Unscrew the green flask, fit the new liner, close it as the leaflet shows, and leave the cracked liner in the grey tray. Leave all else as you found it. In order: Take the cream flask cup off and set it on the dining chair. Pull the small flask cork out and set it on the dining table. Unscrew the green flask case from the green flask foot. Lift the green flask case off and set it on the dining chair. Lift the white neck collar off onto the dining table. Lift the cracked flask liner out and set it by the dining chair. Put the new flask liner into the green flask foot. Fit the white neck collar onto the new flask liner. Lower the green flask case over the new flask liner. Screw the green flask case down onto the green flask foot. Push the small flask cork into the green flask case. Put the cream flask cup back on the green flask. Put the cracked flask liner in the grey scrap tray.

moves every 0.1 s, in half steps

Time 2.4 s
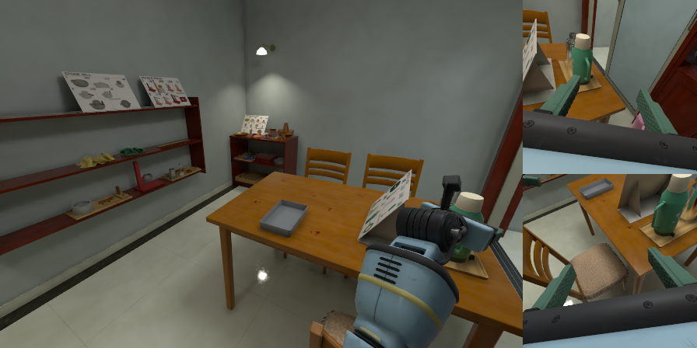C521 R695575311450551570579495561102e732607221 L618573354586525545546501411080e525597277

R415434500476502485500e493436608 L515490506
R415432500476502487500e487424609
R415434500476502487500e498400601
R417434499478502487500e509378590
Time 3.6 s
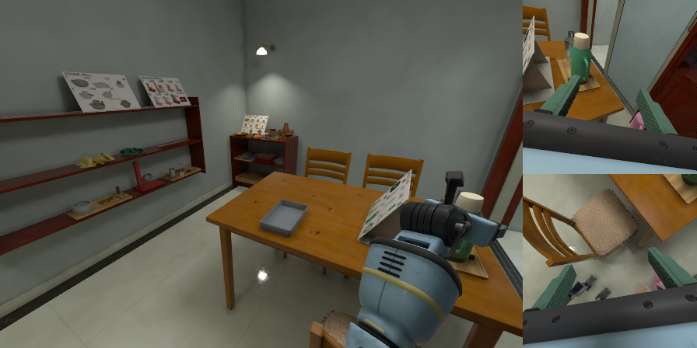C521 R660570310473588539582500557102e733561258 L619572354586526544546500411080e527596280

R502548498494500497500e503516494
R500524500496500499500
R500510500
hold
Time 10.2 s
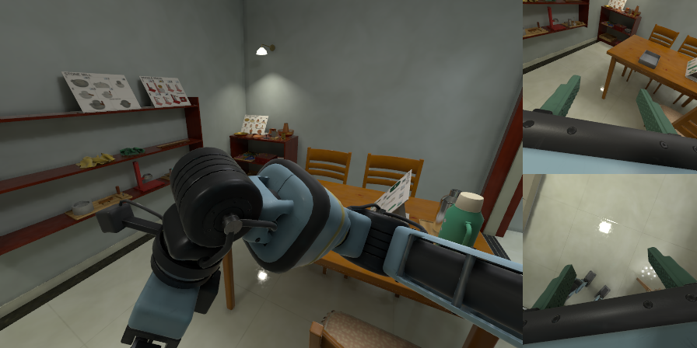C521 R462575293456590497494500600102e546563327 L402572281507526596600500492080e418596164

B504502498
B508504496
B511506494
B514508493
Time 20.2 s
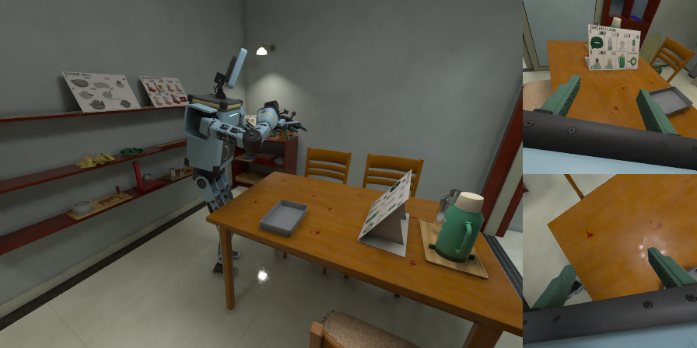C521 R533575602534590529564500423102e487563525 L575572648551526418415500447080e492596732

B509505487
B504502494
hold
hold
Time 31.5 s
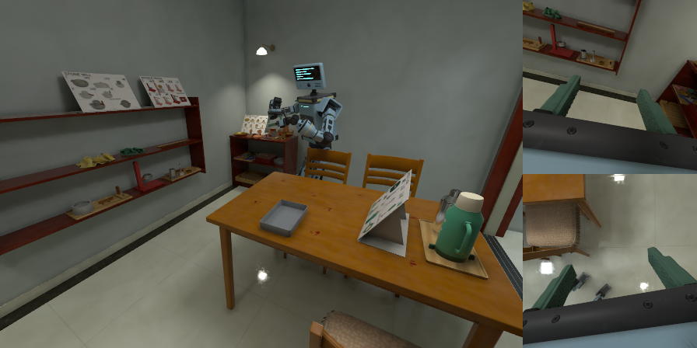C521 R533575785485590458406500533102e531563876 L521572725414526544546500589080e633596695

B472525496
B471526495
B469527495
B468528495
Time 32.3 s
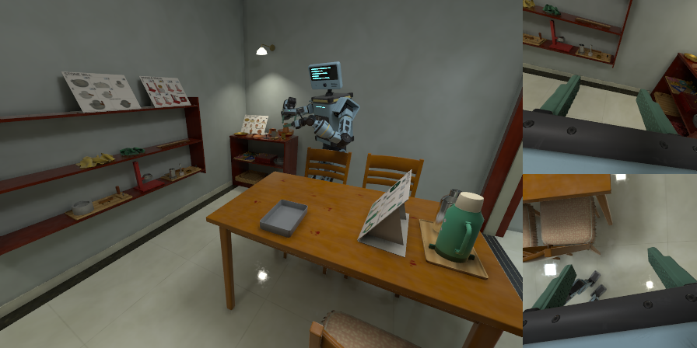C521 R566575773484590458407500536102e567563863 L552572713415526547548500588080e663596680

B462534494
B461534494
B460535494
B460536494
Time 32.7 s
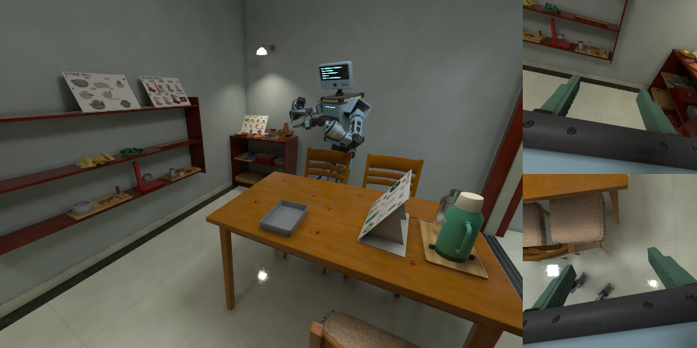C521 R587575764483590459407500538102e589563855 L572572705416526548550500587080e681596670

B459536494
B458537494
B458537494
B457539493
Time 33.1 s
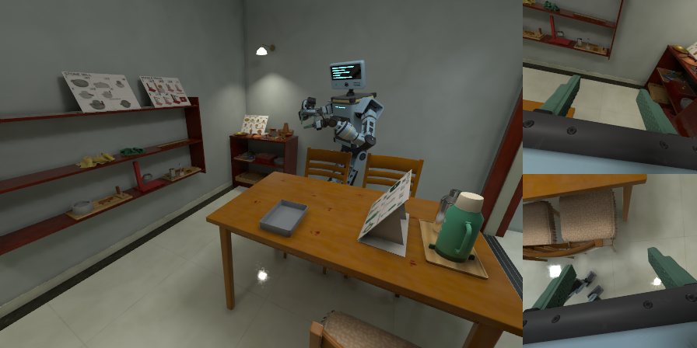C521 R608575755482590459408500539102e612563846 L592572696417526550551500586080e701596659

B456539493
B456539493
B455540494
B455540494
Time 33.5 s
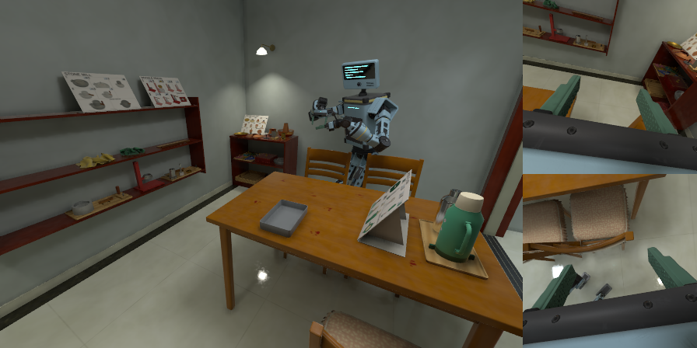C521 R631575745482590459409500541102e636563836 L614572686418526551553500585080e722596647

B455540493
B455540493
B455541493
B454541493
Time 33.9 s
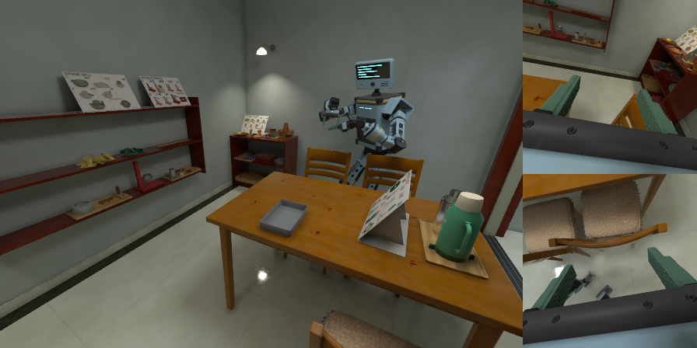C521 R654575734481590460410500543102e661563825 L636572676419526553555500583080e743596634

B454541493
B454540493
B454541493
B454541493
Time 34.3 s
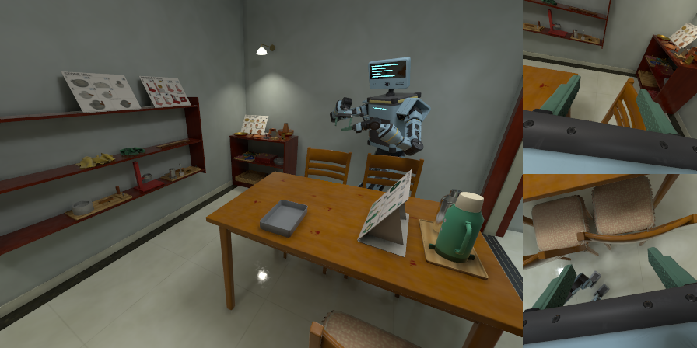C521 R677575723480589460411500545102e686563813 L657572665421526555557500582080e764596621

B455541493
B455540493
B456539494
B456539494
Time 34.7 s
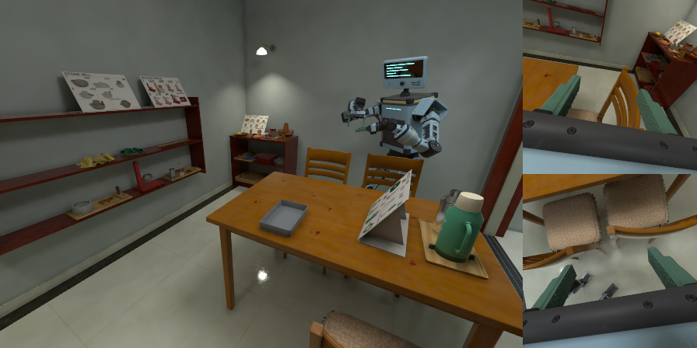C521 R700575711479590461412500547102e711563801 L679572653422526556559500581080e784596607

B457539493
B457538493
B458537494
B458537494
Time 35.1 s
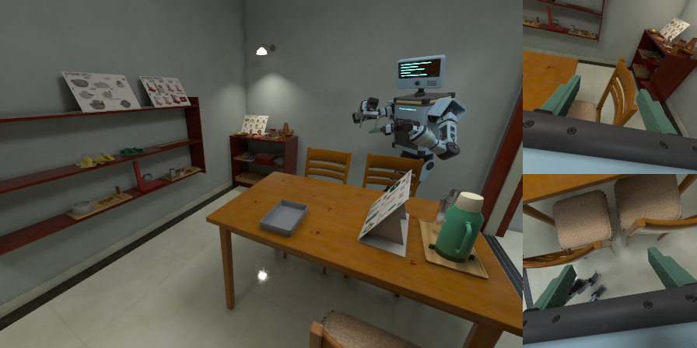C521 R721575699478590461413500549102e734563789 L699572642423526558560500580080e803596594

B459536494
B459536494
B460535494
B462534494
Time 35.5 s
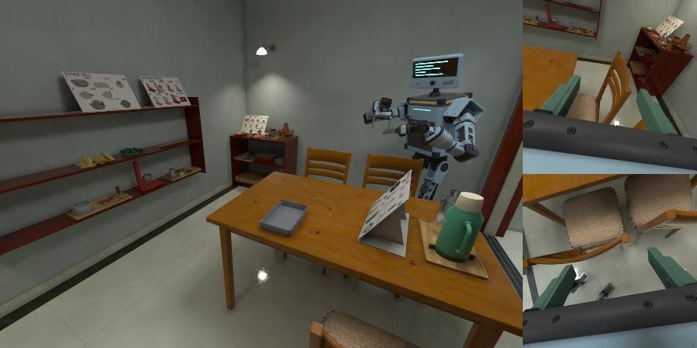C521 R740575688477590462414500550102e755563778 L717572631424526559562500579080e821596581

B463533494
B464533495
B465532495
B465531495
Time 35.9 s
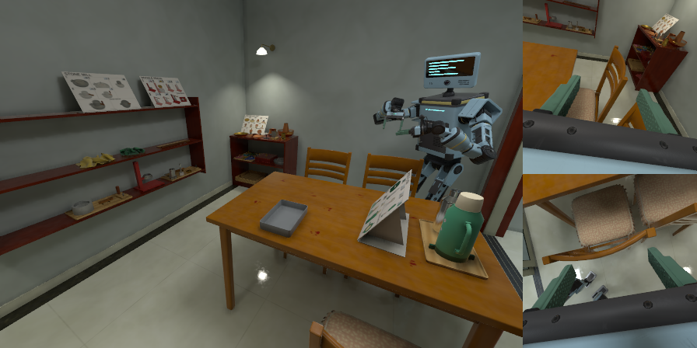C521 R757575677477590462414500552102e774563767 L733572621425526561563500578080e836596569

B466529495
B468528495
B470527495
B472525496
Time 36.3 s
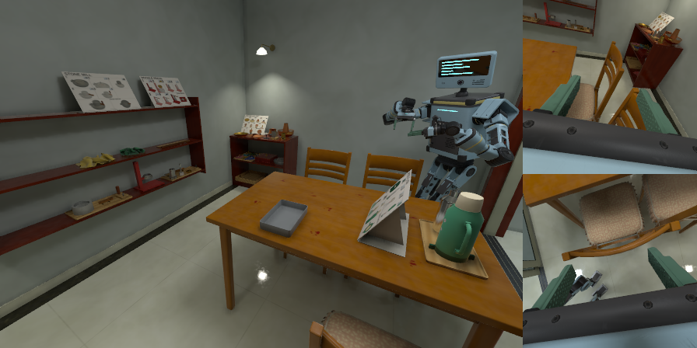C521 R773575668476590462415500553102e791563757 L748572612426526562564500577080e850596559

B473524496
B474523496
B475522496
B476521497
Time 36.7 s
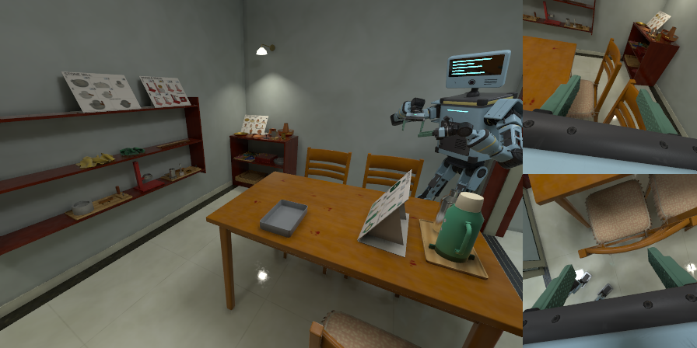C521 R785575660476590463416500554102e804563749 L759572605427526563565500576080e861596550

B478519497
B480518497
B482516497
B484515497
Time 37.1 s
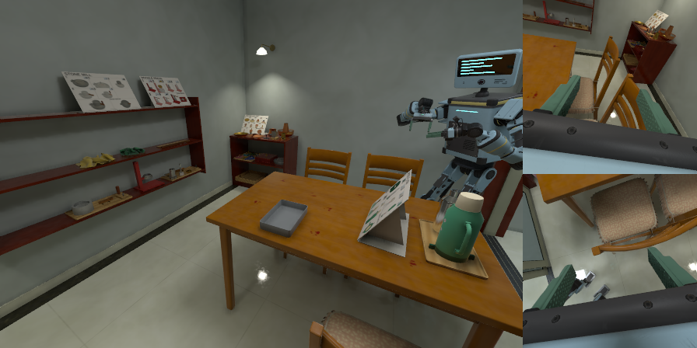C521 R794575654475590463416500555102e815563742 L768572599427526563566500575080e870596543

B485513498
B486512498
B488510498
B490509498
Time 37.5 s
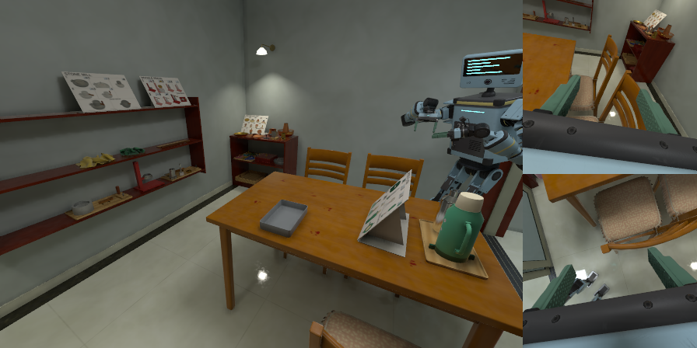C521 R800575650475590463417500555102e822563738 L773572595428526564566500575080e875596538

B492507499
B494506499
B495504499
B497503500
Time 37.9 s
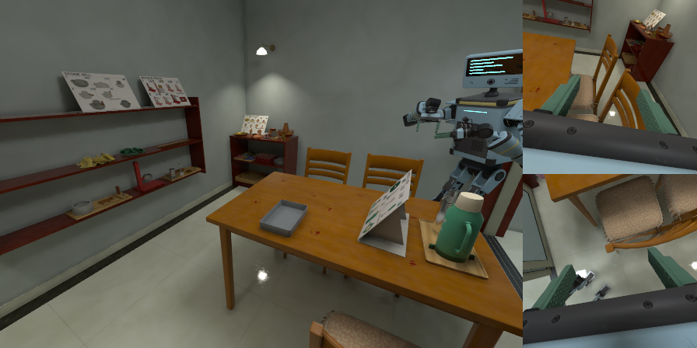C521 R802575649475590463417500556102e825563736 L776572594428526564566500575080e878596536

hold
B500502500
B501504499
B502508498
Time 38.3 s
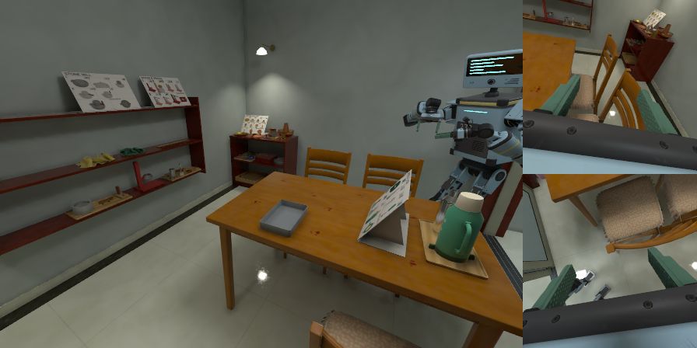C521 R802575648475589463417500556102e825563735 L776572593428526564566500575080e878596535

B503512498
B504515498
B505518497
B505521496
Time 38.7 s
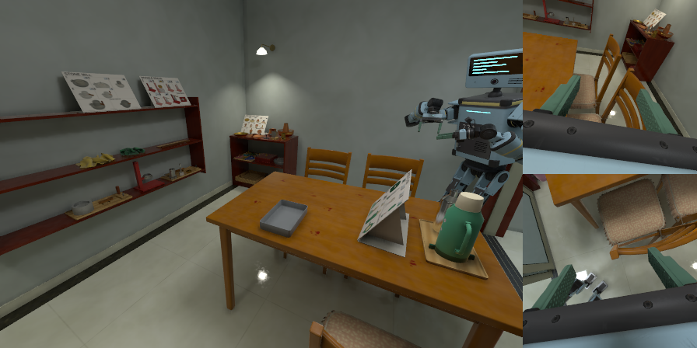C521 R801575641475589463417500556102e824563729 L773572586428526565567500574080e876596528

B506523496
B507526496
B507529495
B508531494
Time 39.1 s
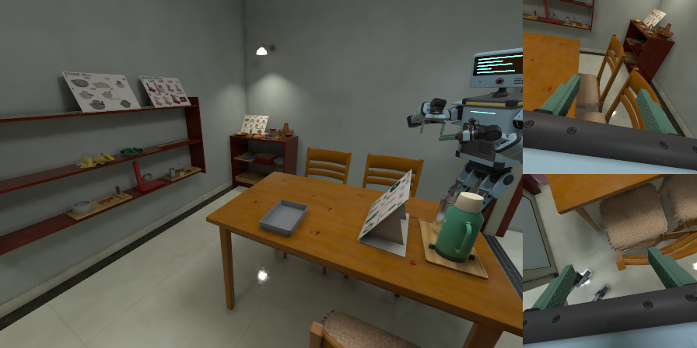C521 R798575631474589464418500558102e823563719 L770572576429526566568500573080e872596517

B508533494
B509534494
B509536494
B510537494
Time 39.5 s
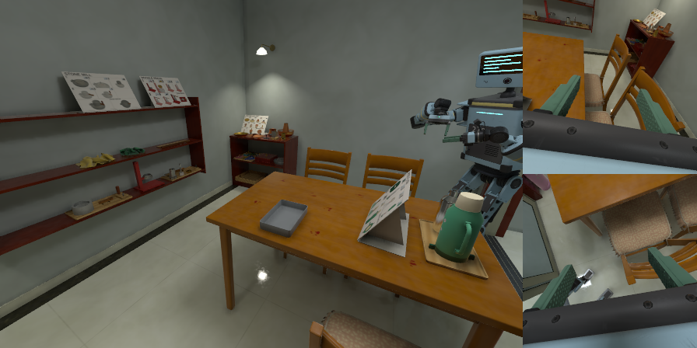C521 R795575617474589464419500559102e821563705 L766572563431526567569500572080e866596503

B510537494
B510538493
B510539493
B510538493
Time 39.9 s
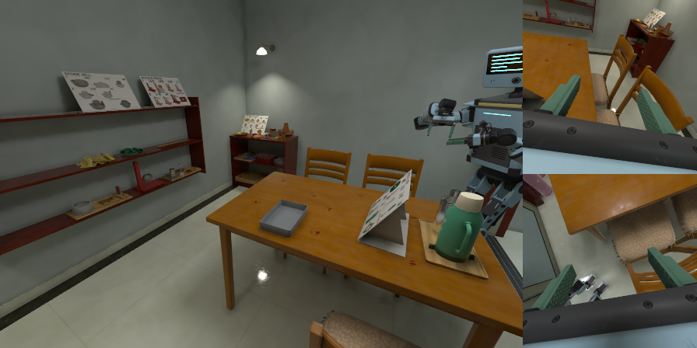C521 R790575602473590465421500561102e819563690 L760572549432526568571500570080e860596487

B510537494
B509537494
B509536494
B509534494
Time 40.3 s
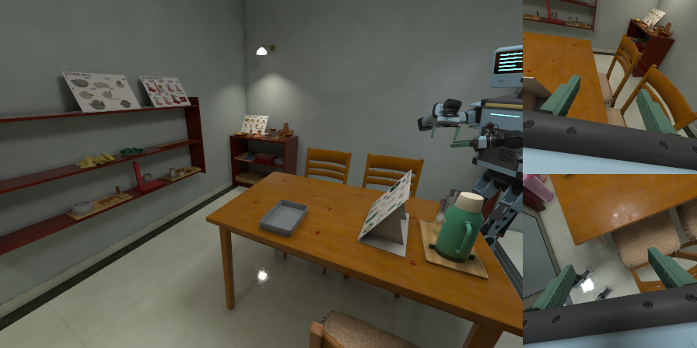C521 R786575588472590465422500562102e816563675 L755572536433526570572500569080e853596471

B509533494
B508531495
B507528495
B506526495
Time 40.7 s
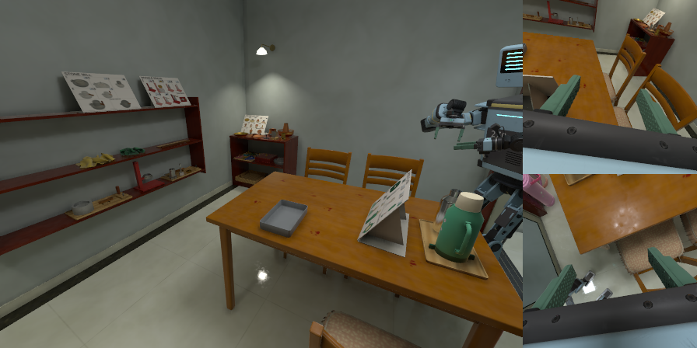C521 R782575577472590466423500564102e814563663 L750572525434526571573500568080e847596458

B506524496
B506521497
B505517497
B504514497
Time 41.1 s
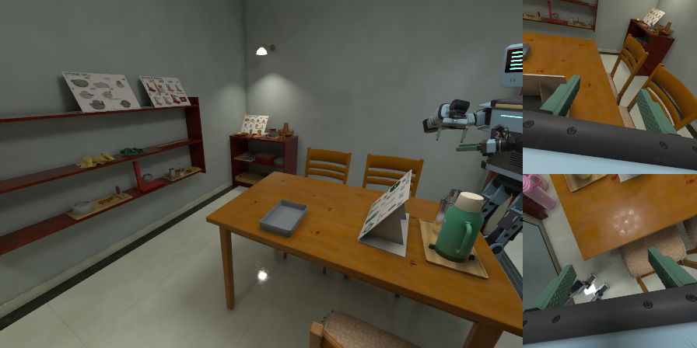C521 R779575569471590466423500564102e812563654 L747572517435526572574500567080e843596450

B503511498
B502508499
B501505499
hold
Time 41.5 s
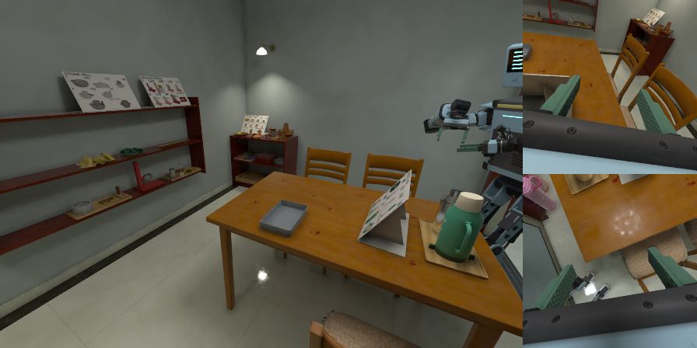C521 R779575567471590466424500565102e811563651 L746572515435526572574500567080e841596446

hold
hold
B501502500
B502506500
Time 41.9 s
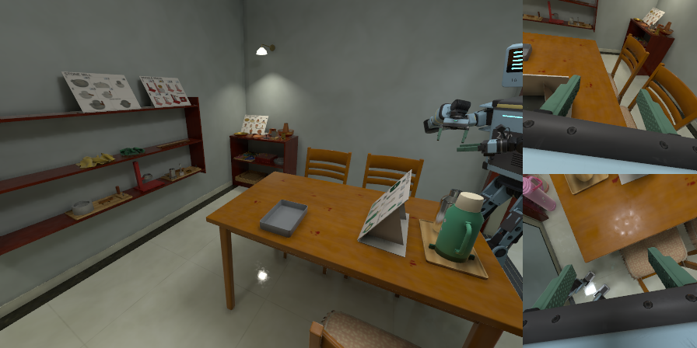C521 R779575567471589466424500565102e811563651 L746572515435526572574500567080e841596446

B504511500
B506516500
B507520500
B508524500
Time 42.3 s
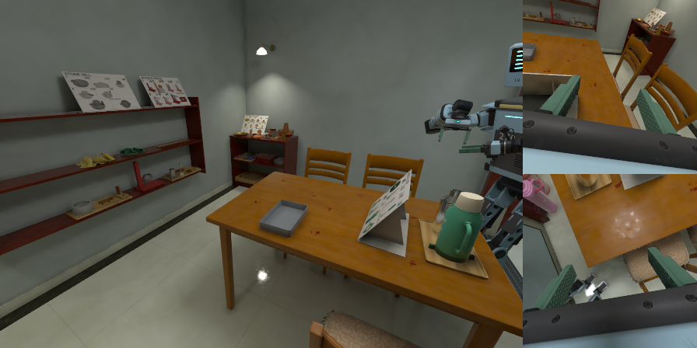C521 R775575559471590466424500565102e808563644 L743572508435526572574500567080e838596440

B510527500
B511530500
B512532500
B512534500
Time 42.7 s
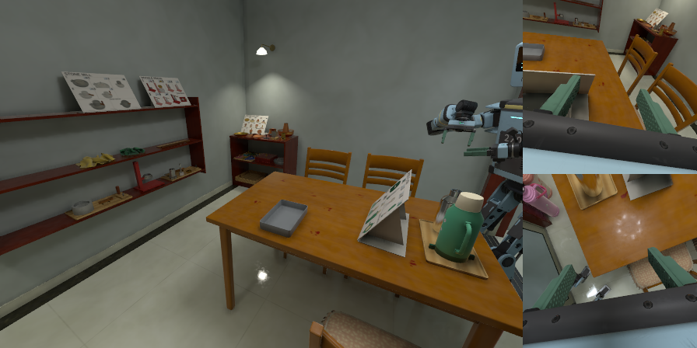C521 R770575546471590466424500565102e803563632 L737572494435526572574500567080e833596427

B513536501
B513537501
B513537500
B513536500
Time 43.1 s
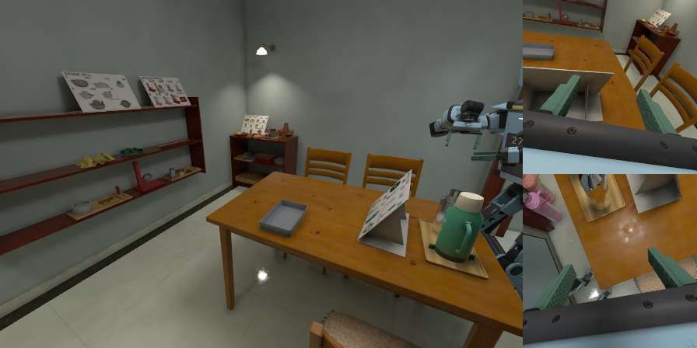C521 R763575530471590466424500565102e796563616 L730572478435526572574500567080e827596411

B513535500
B512533500
B511530500
B510528500
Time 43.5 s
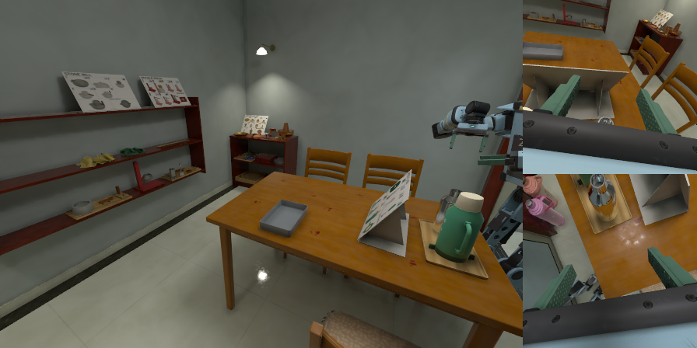C521 R757575516471590466424500565102e790563601 L724572464435526572574500567080e820596397

B508524500
B507520500
B506516500
B504512500
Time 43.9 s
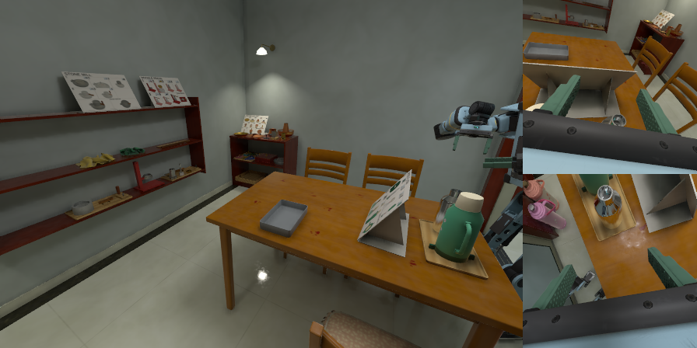C521 R754575507471590466424500565102e786563592 L721572456435526572574500567080e817596387

B502507500
B501503500
B502503500
B503506499
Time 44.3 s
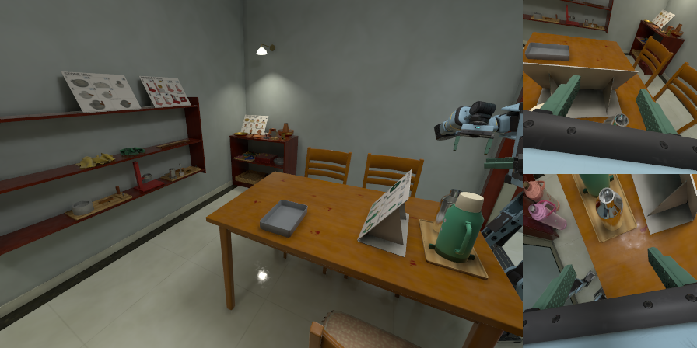C521 R753574506471589466424500565102e785563590 L720572454435526572574500567080e816596385

B506511498
B508516498
B510520497
B512523496
